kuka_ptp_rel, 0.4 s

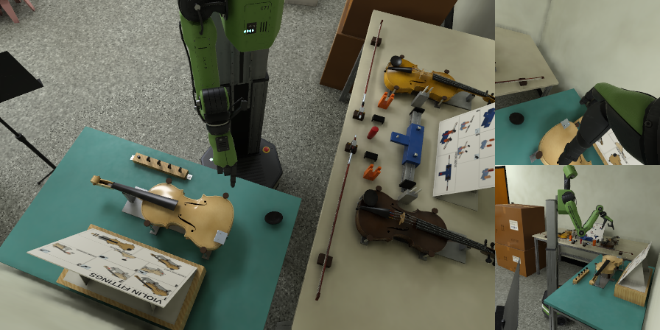R joints 18 0 132 -114 0, 474 -156 412, 0 0 -100, 100 0 0, 72, tips 15 -12 123, 16 105 124, 6 44 74, -10 40 66. Torso joints 945. Base. Camera 907 -223 1289, -44 13 -89, 22 98 3

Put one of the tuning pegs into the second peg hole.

PTP_REL {A1 -0.35, A2 -0.01, A3 0.03, A4 0.34, A5 0.00}
GRIP(71.8)
SET_torso({t1 -37.8})
